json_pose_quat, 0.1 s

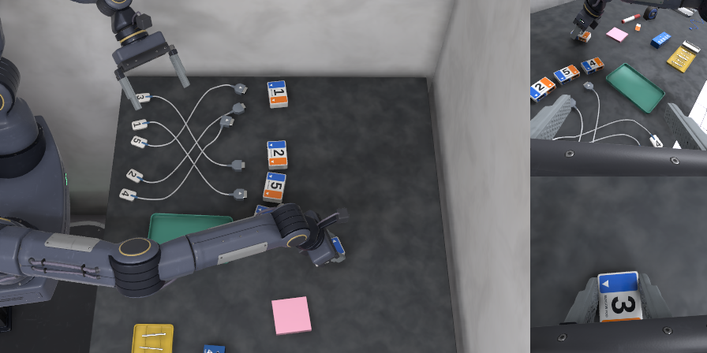R 776 -226 28, 49 12 -87, 23 -97 0, 44. L 440 92 247, 32 -76 -56, -89 -45 10, 110. Camera 529 -966 1662, 6 50 -86, 99 -14 -1
{"right": {"position": [0.776, -0.226, 0.028], "rotation": [0.031, -0.959, -0.114, -0.257], "gripper": 0.044}, "left": {"position": [0.440, 0.092, 0.247], "rotation": [0.284, 0.765, -0.441, 0.374], "gripper": 0.110}}

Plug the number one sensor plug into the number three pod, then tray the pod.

{"right": {"position": [0.766, -0.229, 0.052], "rotation": [0.029, -0.960, -0.106, -0.256], "gripper": 0.034}, "left": {"position": [0.472, 0.067, 0.233], "rotation": [0.273, 0.792, -0.392, 0.382], "gripper": 0.092}}
